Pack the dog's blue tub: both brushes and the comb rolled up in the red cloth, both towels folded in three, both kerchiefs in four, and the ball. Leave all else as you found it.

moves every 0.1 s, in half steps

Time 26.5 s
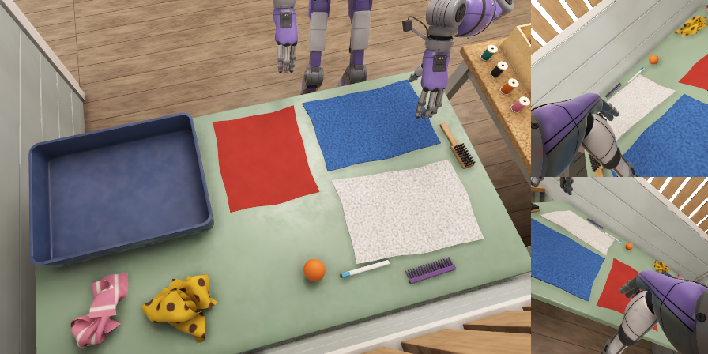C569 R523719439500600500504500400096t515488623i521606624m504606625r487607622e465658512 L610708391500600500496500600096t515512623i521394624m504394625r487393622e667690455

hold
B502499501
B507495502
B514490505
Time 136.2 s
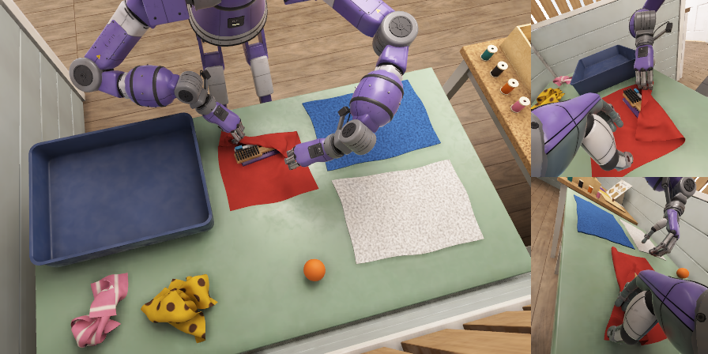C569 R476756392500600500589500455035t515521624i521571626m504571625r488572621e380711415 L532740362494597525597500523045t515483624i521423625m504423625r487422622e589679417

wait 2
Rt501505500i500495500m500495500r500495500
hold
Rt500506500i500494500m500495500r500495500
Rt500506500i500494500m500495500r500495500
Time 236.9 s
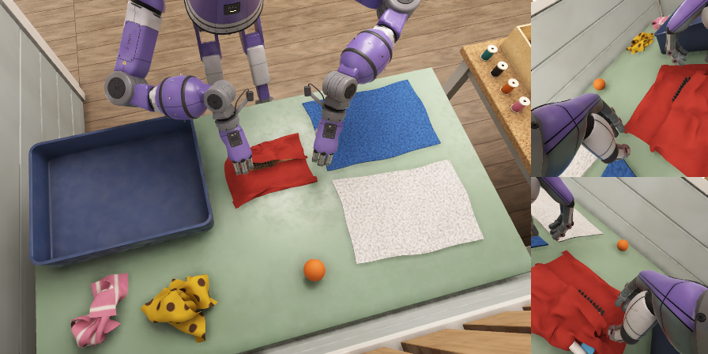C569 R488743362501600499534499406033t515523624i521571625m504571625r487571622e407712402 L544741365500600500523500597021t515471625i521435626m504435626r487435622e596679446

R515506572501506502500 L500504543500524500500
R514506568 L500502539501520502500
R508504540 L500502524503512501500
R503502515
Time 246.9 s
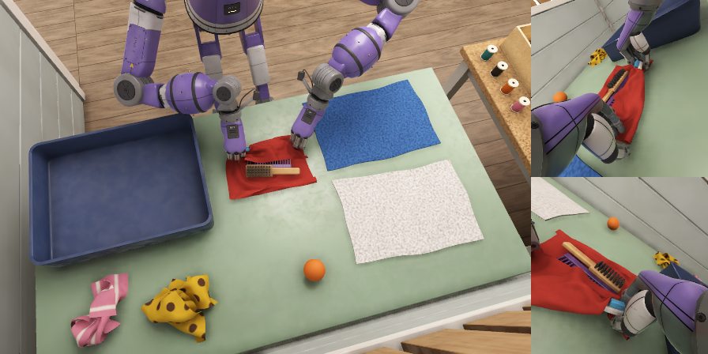C569 R485755372500600500509500400000t516536624i521550625m504546625r487547622e408721409 L532756386500600500553500585021t515471625i521436626m505435625r487435622e599685454

hold
Li500499500m499499500
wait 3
Li500499500
hold
hold
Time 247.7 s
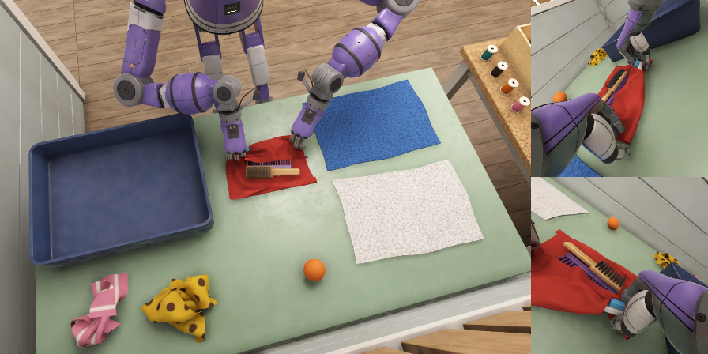C569 R485755372500600500509500400000t516536624i521550625m504546625r487547622e408721409 L532756386500600500553500585021t515471625i521435625m504435625r487435622e599685454

Li500499500
Rt499501499i500502500m499505500r500505500 Lm501500501
Rt499493500i500512501m499514501r500511500
Rt499488501i500519501m500518501r499520500
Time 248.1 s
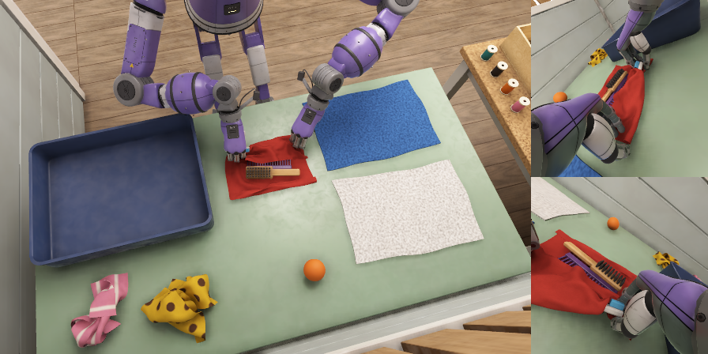C569 R485756372500600500509500400008t515533624i521557626m504555625r487555622e408721409 L532756386500600500553500585021t515471625i521435625m504435626r487435622e599685454

Ri500516500m500518500r500515500
Rt500493500r501510500 Lm500499500
Rt500497500r501505500
Li501499500
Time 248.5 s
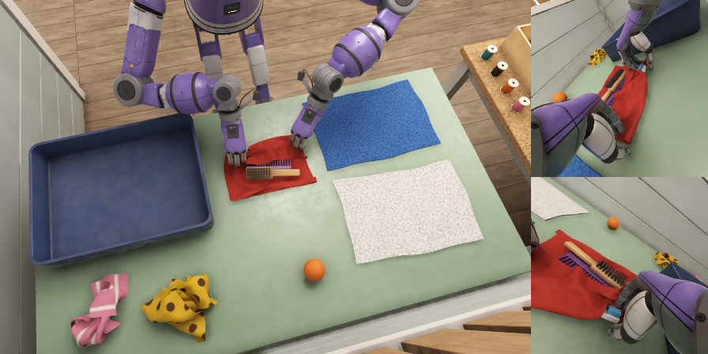C569 R485755372500600500509500400031t515524624i521569625m504569625r488569622e408721409 L532756386500600500553500585021t515471625i521435625m504435625r487435622e599685454

hold
hold
R500498500
R501498502 Li500499501m499499501
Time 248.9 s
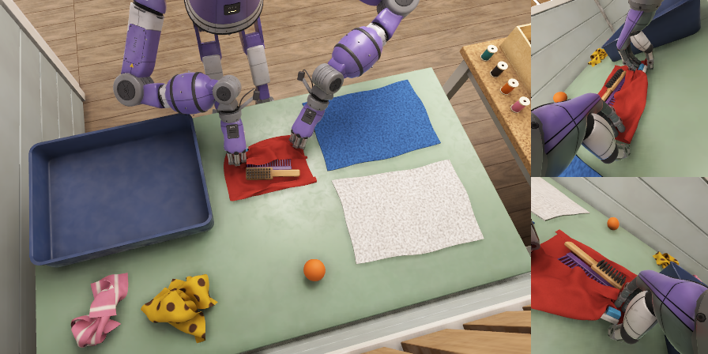C569 R485755372500600500509500400031t515523624i521570625m504570625r488570622e408721409 L532756386500600500553500585021t515471625i522435625m504435625r487435622e599685454

R503498501e501494494
R503498501
R503496501 Li499499500
R504498502
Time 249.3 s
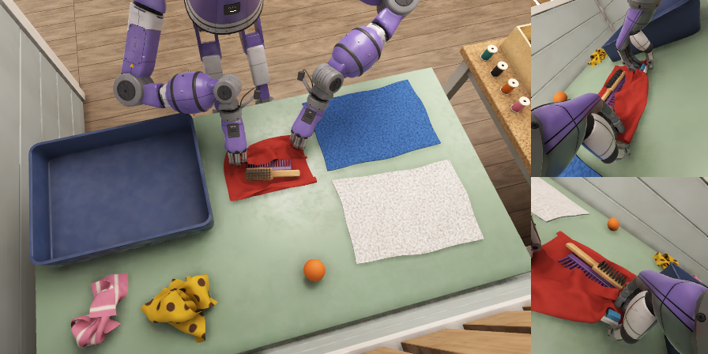C569 R485755372500600500509500400031t515523624i521570625m504570625r488570622e409720408 L532756386500600500553500585021t515471625i521435626m504435626r487435622e599685454

R503498501 Lm500499500
R503498501
R503498501
R504498502
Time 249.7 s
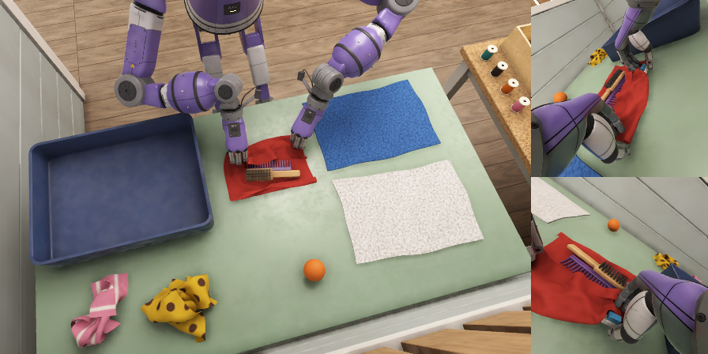C569 R486754372500600500509500400031t515523624i521570625m504570625r488570622e409720408 L532756386500600500553500585021t515471625i521435625m504435625r487435622e599685454

R504498502
R503498501 Li501500500
hold
hold
hold
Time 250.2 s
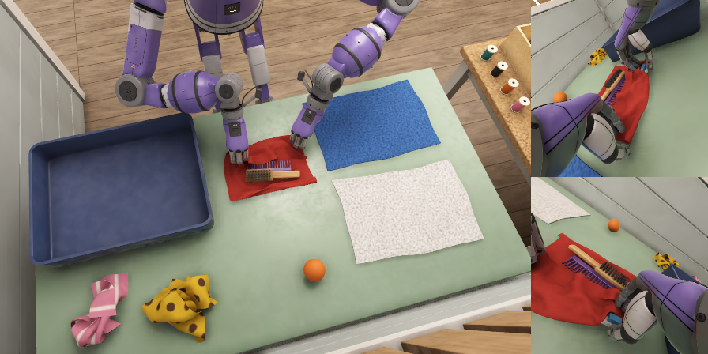C569 R486754372500600500509500400031t515523624i521570625m504570625r488570622e410720408 L532756386500600500553500585021t515471625i521435625m504435625r487435622e599685454

hold
hold
Li500500501
hold
Rt500502500r500499500
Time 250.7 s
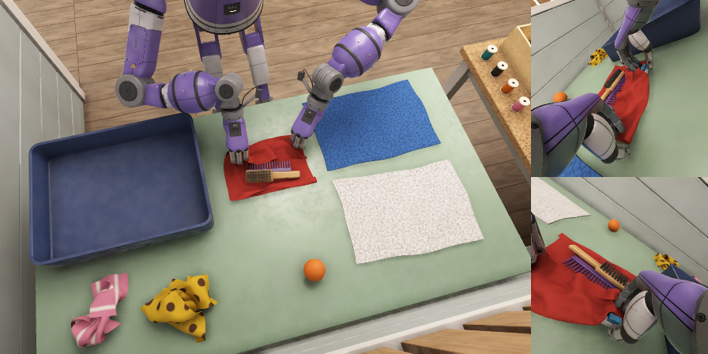C569 R486754372500600500509500400031t515523624i521570625m504570625r488570622e410720408 L532756386500600499553500585021t515471625i521436626m504435625r487435622e599685454

R500498500t500506500i500495500m500495500r500494500 Li499499500m501500500
R499492503
R502488506t500505500i500495500m500495500r500495500
R503488508i500499500m500499500r500495500
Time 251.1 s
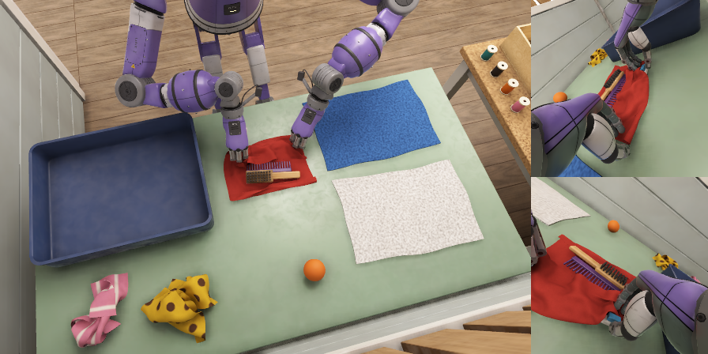C569 R486752373500600500509500400021t515529624i521565625m504565625r488564622e410720407 L532756386500600500553500585021t515471625i520436626m505435625r487435622e599685454

R503490508t501507498i500496499m500498499r500495500 Li500499500
R502494506t500502500i500498500m500499500r500498500
R501500504t500505498i500496499m500498499r500497500 Lm499500501
Rt499498501i500501501m500499501r500503500
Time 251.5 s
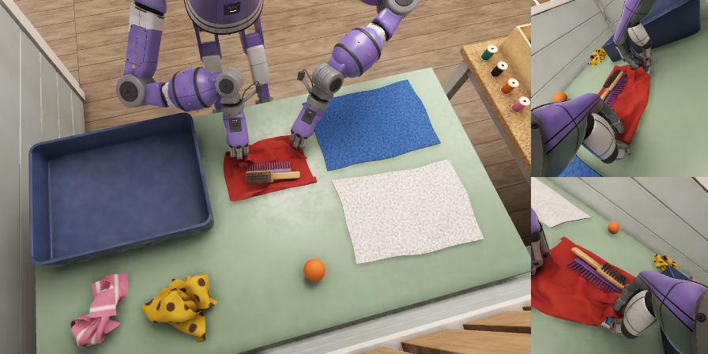C569 R487751375500600500509500400014t515533624i521562625m504563625r488560622e411720407 L532756386500600500553500585021t515471625i521436625m504435625r487435622e599685454

R501500502 Li501499500
hold
Rt500499500
Li500499500
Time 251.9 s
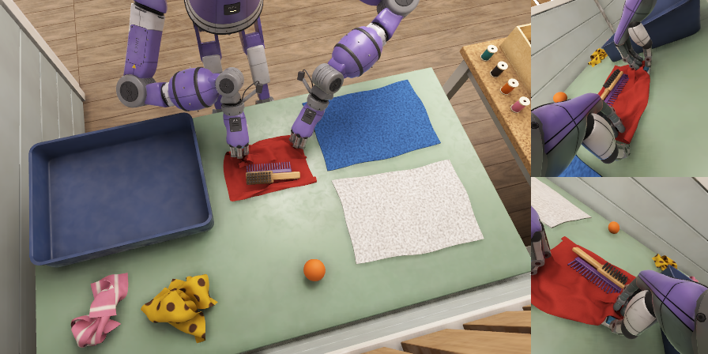C569 R487751375500600500509500400016t515531624i521563626m504562626r488563622e411720407 L532756386500600500553500585021t515471625i521435625m504436626r487435622e599685454

Lm500499500
R500502500
R500506500
R500510500
